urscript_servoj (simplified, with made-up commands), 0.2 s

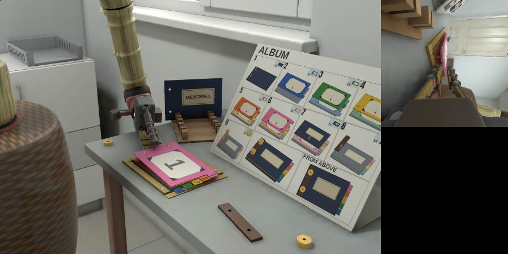R joints -24 53 35 77 140 -91 -103, 426 -17 31, -41 -90 -18, -3 -18 98, 12. Torso joints 199. Base. Camera -108 -814 452, 59 72 -37, 77 -63 0
servoj([-0.4265, 0.9251, 0.6038, 1.3434, 2.4368, -1.5876, -1.7896])
rq_move(231)
set_torso([0.199])
set_base([0.000, 0.000, 0.0000])

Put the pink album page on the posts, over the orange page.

servoj([-0.4498, 0.9534, 0.5891, 1.3179, 2.4529, -1.6372, -1.7934])
rq_move(230)
set_base([0.000, 0.000, -0.0002])
